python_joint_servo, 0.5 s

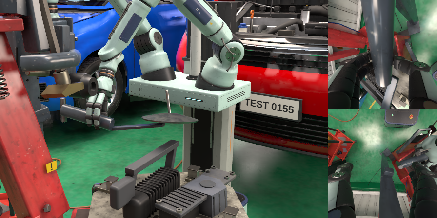R joints -3 27 5 83 -49 88 -101, 618 -252 1102, 0 0 -100, 0 100 0, 152, tips 0 -92 177, 15 90 178, -15 90 178. L joints -40 53 -10 107 -90 43 117, 632 -12 886, 53 20 -82, -73 -39 -56, 30, tips 0 28 176, 15 -22 178, -15 -26 179. Torso joints 512. Camera 1552 1005 1337, -76 -58 -28, -60 80 0
right.servo_j([-0.058, 0.469, 0.083, 1.457, -0.850, 1.534, -1.759])
right.gripper.move(0.152)
right.move_thumb(0.000, -0.092, 0.177)
right.move_index(0.015, 0.090, 0.178)
right.move_middle(-0.015, 0.090, 0.178)
left.servo_j([-0.704, 0.925, -0.171, 1.865, -1.568, 0.742, 2.049])
left.gripper.move(0.030)
left.move_thumb(0.000, 0.028, 0.176)
left.move_index(0.015, -0.022, 0.178)
left.move_middle(-0.015, -0.026, 0.179)
torso.move(0.512)

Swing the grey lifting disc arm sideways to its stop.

right.servo_j([-0.058, 0.465, 0.083, 1.461, -0.849, 1.531, -1.757])
left.servo_j([-0.752, 0.942, -0.158, 1.852, -1.488, 0.853, 2.097])
left.gripper.move(0.015)
left.move_thumb(0.000, 0.010, 0.169)
left.move_index(0.015, -0.007, 0.172)
left.move_middle(-0.015, -0.005, 0.172)
